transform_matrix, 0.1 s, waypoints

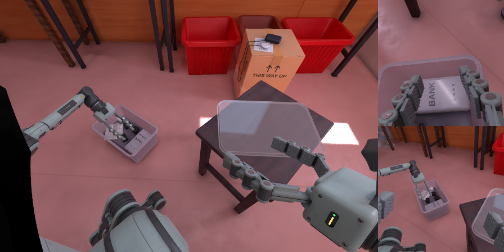R 462 -29 670, 9 91 -40, 90 -24 -36, 116. L 365 497 214, 21 -67 -71, -95 -31 2, 52. Camera 288 -62 947, 37 43 -82, 74 -67 -1
right matrix: 0.422 0.902 0.087 0.462 0.334 -0.244 0.911 -0.029 0.843 -0.355 -0.404 0.670; gripper: 0.116
left matrix: 0.234 -0.950 0.208 0.365 -0.670 -0.313 -0.673 0.497 0.704 0.018 -0.710 0.214; gripper: 0.052

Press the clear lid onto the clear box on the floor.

right matrix: 0.422 0.902 0.086 0.462 0.333 -0.243 0.911 -0.028 0.843 -0.356 -0.403 0.670
left matrix: 0.199 -0.964 0.175 0.371 -0.705 -0.265 -0.658 0.495 0.681 0.008 -0.732 0.191; gripper: 0.049
